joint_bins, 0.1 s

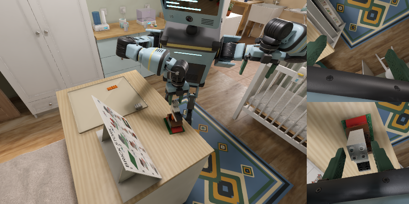R joints 130 16 -101 100 104 -81 53, 448 -18 1006, 0 0 -100, -48 88 0, 49. L joints 150 70 -87 120 -59 115 -123, 338 340 1185, 0 0 -100, 0 100 0, 110. Torso joints 431. Base. Camera 1100 17 1583, -72 -18 -67, -25 97 2

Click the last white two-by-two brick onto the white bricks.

128 128 128 128 128 128 128 206 128 128 128 128 128 128 128 255 128 128 128 128
